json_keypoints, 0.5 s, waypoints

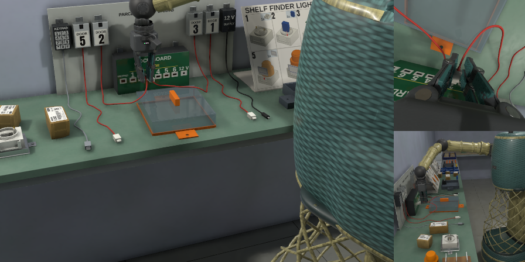R 857 43 88, -1 1 -100, 32 95 1, 17. Camera -577 1006 780, 68 -57 -46, -63 -77 1
{"arm": {"points": [857.9, 41.7, 208.2, 851.0, 25.3, 88.1, 862.9, 60.3, 88.3]}}

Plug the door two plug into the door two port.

{"arm": {"points": [865.2, 39.2, 185.8, 862.0, 30.7, 65.7, 868.4, 49.6, 65.9]}}
